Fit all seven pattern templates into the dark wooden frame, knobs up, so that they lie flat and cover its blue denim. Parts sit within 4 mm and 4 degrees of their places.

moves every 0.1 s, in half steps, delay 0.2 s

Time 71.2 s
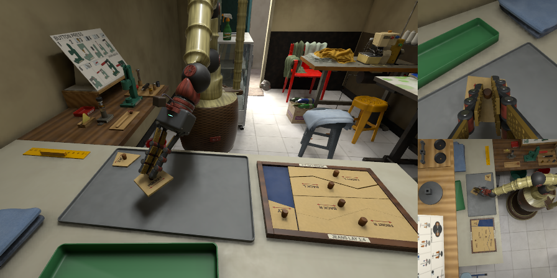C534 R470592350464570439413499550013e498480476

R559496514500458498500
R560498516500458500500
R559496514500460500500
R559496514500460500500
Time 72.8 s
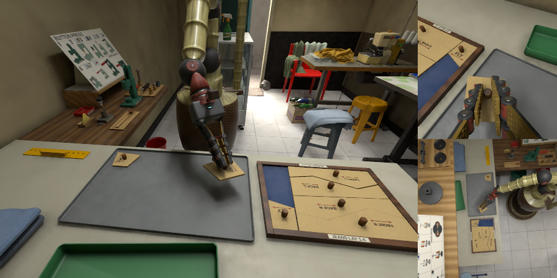C534 R517592361538571441416500446013e497475482

R560496516500460500500
R558498516500458500500
R558496516500458500500
R558496516500460498500
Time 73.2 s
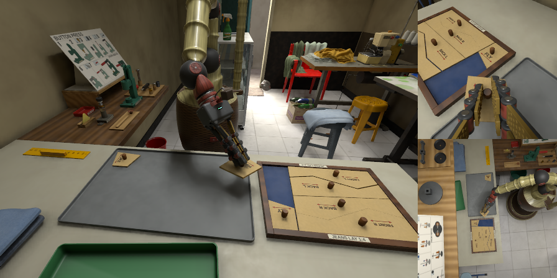C534 R529592363553571454434500425013e498476476

R558496516500460498500
R558496516500460498500
R558496516500460500500
R558496516500460500500
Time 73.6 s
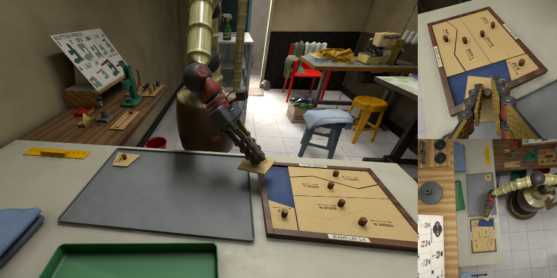C534 R543592367565571473461500408013e499478469

R556498517500460500500
R551508515500464498500
R543518515500468498500
R530528511500478498500
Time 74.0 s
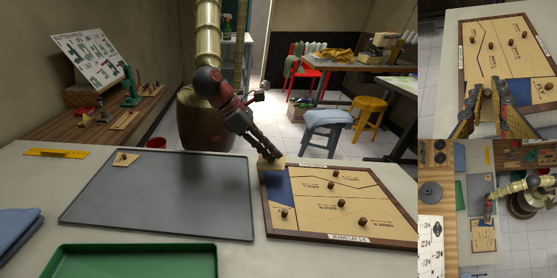C534 R554593369570571491487500401013e502481462

R515530505
R505520503498496500500
hold
R498496502500500500500
